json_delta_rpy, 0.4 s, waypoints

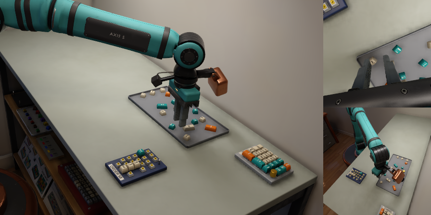R 680 -394 69, -1 0 -100, 9 100 0, 26. Camera 138 -1164 658, 45 73 -51, 87 -48 8

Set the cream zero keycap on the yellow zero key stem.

{"arm": {"position": {"x": 55.3, "y": 23.4, "z": -27.4}, "rotation": {"roll": -0.1, "pitch": -0.4, "yaw": -2.5}}}
